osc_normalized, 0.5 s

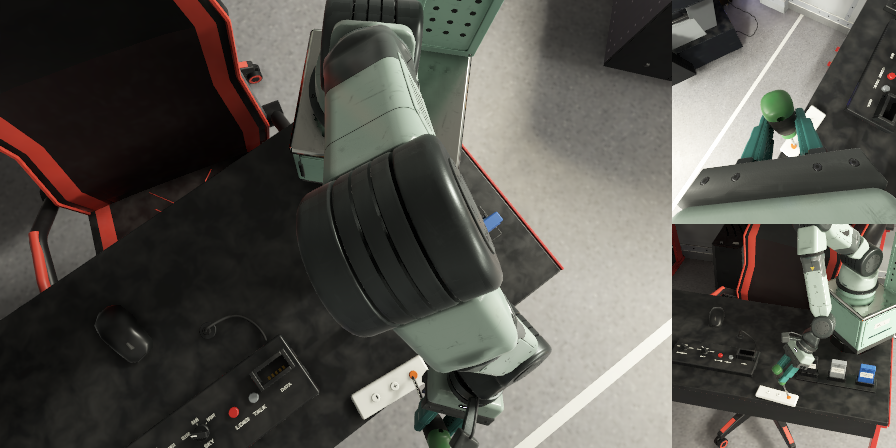R 460 148 174, 59 -14 -79, -11 -99 9, 33. Camera 323 -24 906, -18 -2 -98, -16 99 0

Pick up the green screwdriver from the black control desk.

[0.000, -0.002, -0.041, 0.000, 0.000, 0.000, 0.99]
